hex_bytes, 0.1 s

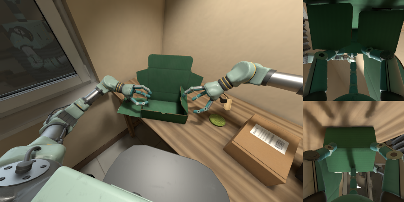R 214 379 381, -63 77 11, -54 -33 -77, 94, tips 0 -54 147, 47 27 147, -50 28 146. L -22 396 435, 95 25 -20, 4 52 86, 48, tips 0 31 146, 25 -19 146, -29 -17 146. Base. Camera 495, 0 70 71, 100 0 0

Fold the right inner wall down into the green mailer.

8067F888A85F8887F445B8007EB8008008008007F180B801800800800800800800A1B800800800800800800800800800800800800
